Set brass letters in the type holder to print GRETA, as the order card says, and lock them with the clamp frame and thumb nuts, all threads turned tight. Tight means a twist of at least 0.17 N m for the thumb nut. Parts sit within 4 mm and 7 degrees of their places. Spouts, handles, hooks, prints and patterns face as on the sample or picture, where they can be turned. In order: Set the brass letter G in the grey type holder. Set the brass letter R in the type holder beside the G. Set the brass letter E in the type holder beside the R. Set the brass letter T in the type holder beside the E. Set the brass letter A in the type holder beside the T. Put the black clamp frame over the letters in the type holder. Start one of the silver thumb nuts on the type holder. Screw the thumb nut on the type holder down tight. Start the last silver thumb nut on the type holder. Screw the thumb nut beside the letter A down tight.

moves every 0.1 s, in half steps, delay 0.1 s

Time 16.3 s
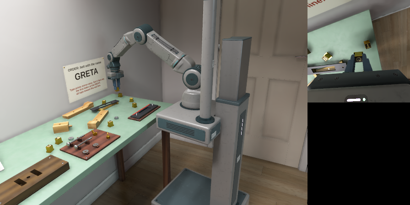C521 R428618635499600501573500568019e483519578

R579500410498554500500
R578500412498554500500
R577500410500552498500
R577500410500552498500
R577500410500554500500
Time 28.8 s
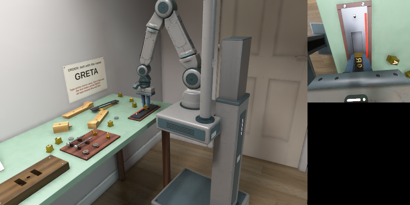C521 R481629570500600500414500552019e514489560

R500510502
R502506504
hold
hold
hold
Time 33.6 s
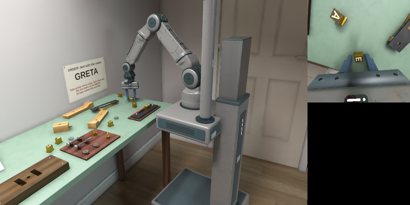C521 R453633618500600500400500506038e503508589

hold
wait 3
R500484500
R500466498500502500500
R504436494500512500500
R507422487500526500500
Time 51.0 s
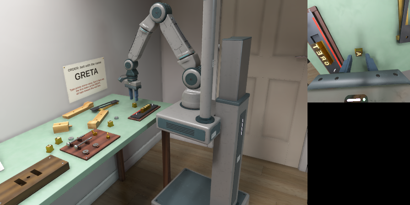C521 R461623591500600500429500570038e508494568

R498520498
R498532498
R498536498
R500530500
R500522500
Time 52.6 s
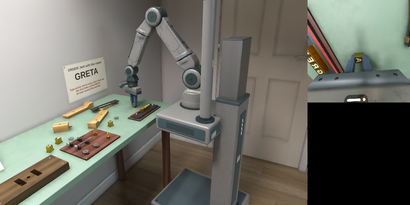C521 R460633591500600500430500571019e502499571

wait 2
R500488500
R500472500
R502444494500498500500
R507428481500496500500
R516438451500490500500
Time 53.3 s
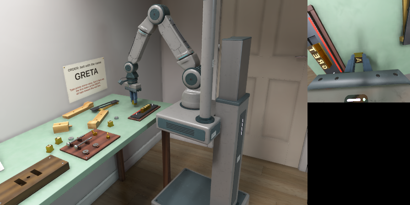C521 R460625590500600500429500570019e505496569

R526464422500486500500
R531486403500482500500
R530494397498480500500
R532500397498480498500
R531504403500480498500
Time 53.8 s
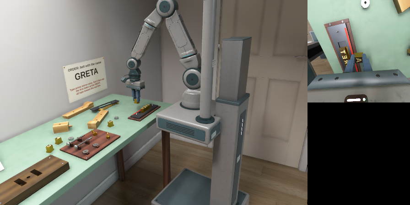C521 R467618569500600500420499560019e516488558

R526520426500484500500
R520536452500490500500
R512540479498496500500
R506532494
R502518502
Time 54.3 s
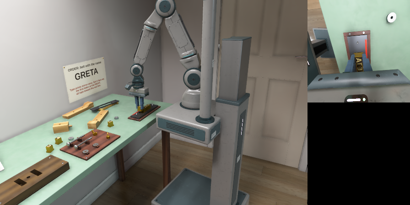C521 R472625556500600500415500552019e514488552

R500510504
hold
hold
R500500500
hold
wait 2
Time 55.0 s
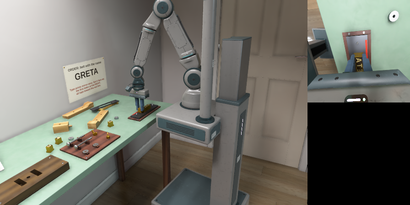C521 R472627556500600500415500552019e511490553

R504502504
R507504508
R507508508
R502510504
R500512500
R500510500
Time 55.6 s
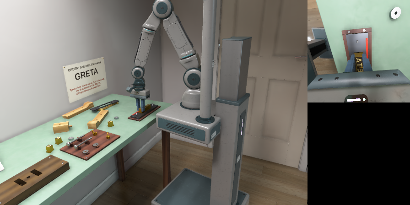C521 R473629557500600500415500552019e510490554

R500508500
hold
R500502500
hold
hold
R500502500500500500516
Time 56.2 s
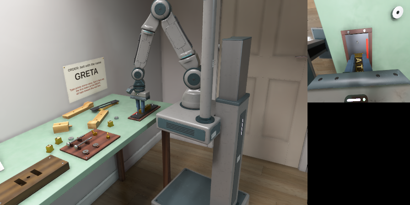C521 R473630557500600500415500552019e509491554

hold
hold
hold
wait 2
R500486502
R498470502
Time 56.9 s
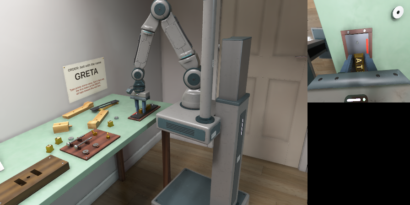C521 R473631557500600500415500552035e508491554

R487448509
R469438518500502500527
R441454537500506500500
R418482550500506498500
R404504557500508498500
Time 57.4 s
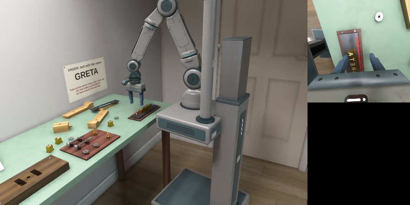C521 R463619564500600500416500554062e513489556

R402508560500508500500e436536527
R406506557500508502500
R404506559500508502500
R404508559500508500500
R404508559502508500500
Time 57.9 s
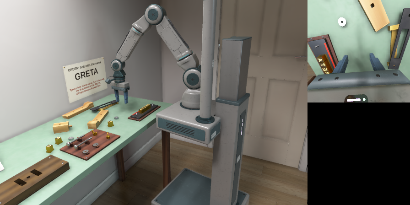C521 R441621577500600500420500559062e501497562

R404508557502508500500
R406506555500508502500
R418506550500506502500
R431504543500504502500
R448504530502504502500
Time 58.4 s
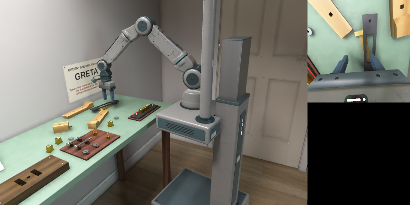C521 R418623591501600500423501564062e487510570

R465502521
R481502511500502500500
R490500507
R496500502
hold
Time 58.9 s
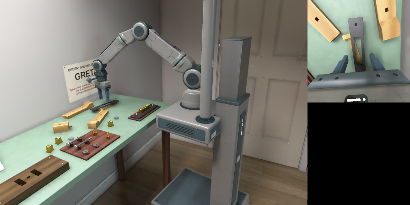C521 R412623595500600500425500566062e482517572

hold
R500500500
R500502500
R500508500
R500518498
R500530498
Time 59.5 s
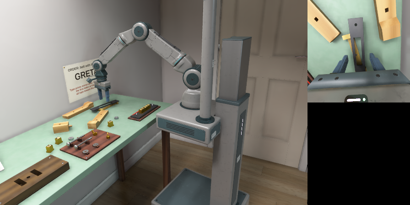C521 R412624594500600500425500566062e482517572

R500536498
R502532500
R502522500
R500512500
R500506500
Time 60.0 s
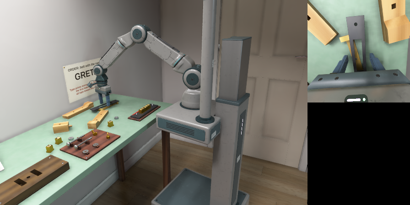C521 R412631594500600500425500566062e479520573

R500504502
R500504502
R500502500
hold
hold
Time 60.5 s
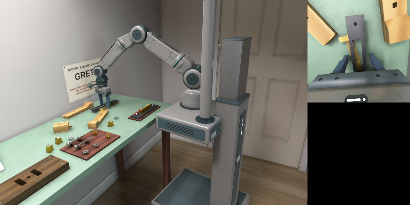C521 R412632594500600500425500566062e479521573

hold
R500500500500500500460
R500500500500500500460
R500500500500500500460
R500500500500500500490
R500500500500500500490
R500500500500500500490
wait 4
R500486502
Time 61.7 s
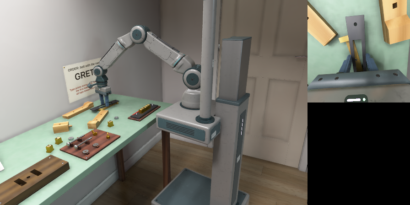C521 R412632594500600500425500566040e479521573

R504468500
R516440495
R535426485500498500500
R564440473500494500500
R593470461500492500500
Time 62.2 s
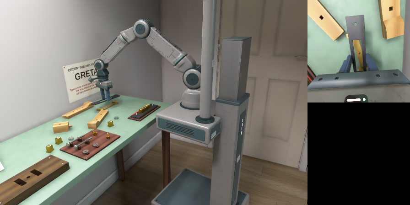C521 R416620592500600500424500565040e484514572

R609494456500492500500
R611498455500492500500e562442469
R611500455500492498500
R609500454500492498500
R611500453498492498500
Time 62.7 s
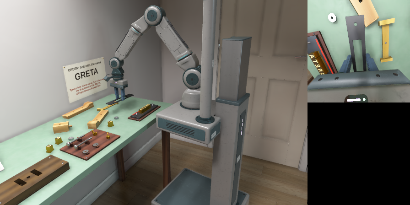C521 R443619581500600501420499559040e500498565

R611498455498492500500
R611498455500492500500
R607500454500492498500
R595506459500492498500
R580514468
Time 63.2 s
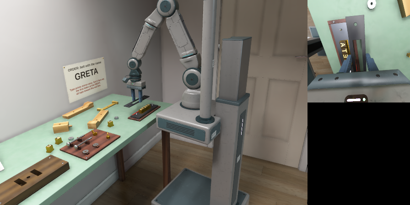C521 R470619570500600500416500554040e517488558

R551522480500496500500
R523528490
R504524498
R500514500
hold
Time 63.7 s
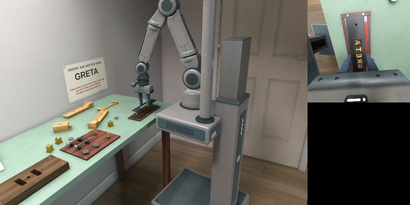C521 R479624566500600500414500552040e519487557

hold
hold
R498504500
R498510500
R498514500
R500514500
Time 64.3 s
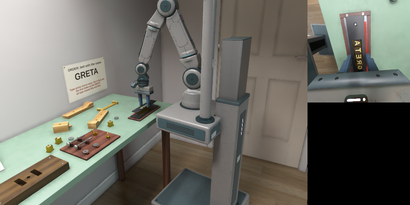C521 R479626567500600500414500552040e517488557

R500516500
R500518500
R500520500
R502518500
R502514500
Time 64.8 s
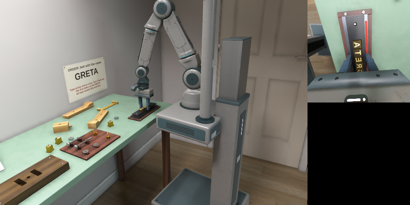C521 R479630567500600500414500552040e512490559

R500508500
hold
hold
R500500500498500500514
hold
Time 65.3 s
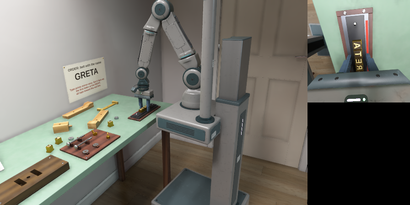C521 R479632566500600500414500552041e510491559

hold
hold
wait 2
R500488500
R498474500502498500500
R490450495502496500500
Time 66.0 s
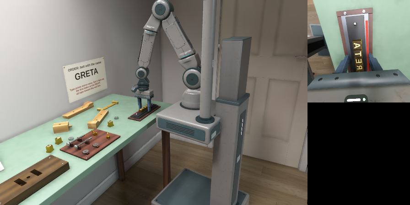C521 R479631566500600500414500552054e511491560

R475436488500494500488
R446450476500488500500
R419478466500480500500
R402502457500476498500
R400510457500476500500
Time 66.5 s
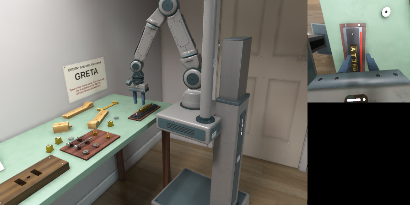C521 R469620562500600501410500544042e516488555

R402512457500476500500e431532493
R405512459500476500500e435534491
R417510464498480500500e445532492
R434508471498484502500e458526495
R452506480500488502500e470520496
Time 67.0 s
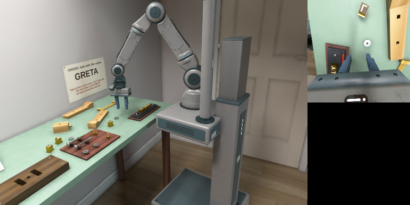C521 R445623552501600500403501525042e500496554

R467504484
R481502493500496500500
R492500497
hold
hold
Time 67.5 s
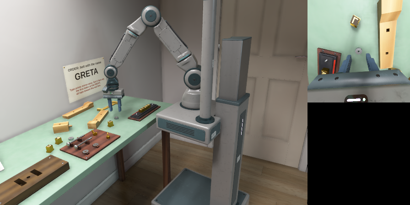C521 R437624548500600500402500519042e495499554

R500500500
hold
hold
R500512500
R500524500
R502538500
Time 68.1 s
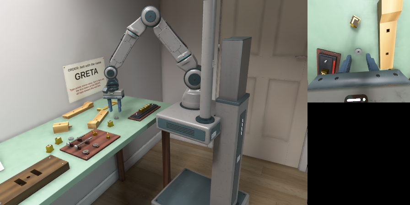C521 R437625548500600500402500519042e495499554

R500542500
R502540500
R500532500
R500520500
R500510500
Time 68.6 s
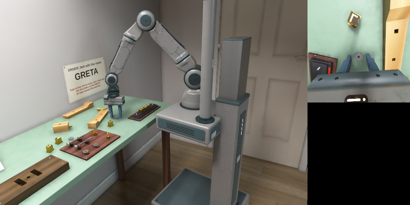C521 R437634548500600500402500519042e489504554

R500504500
hold
R500502500
hold
hold
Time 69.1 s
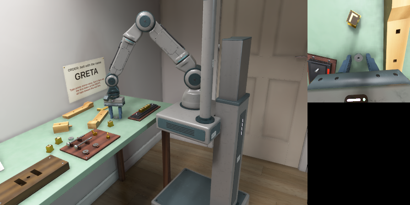C521 R437635548500600500402500519042e488505554

hold
R500500500500500500460
R500500500500500500460
R500500500500500500470
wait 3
R502486500
R502470502
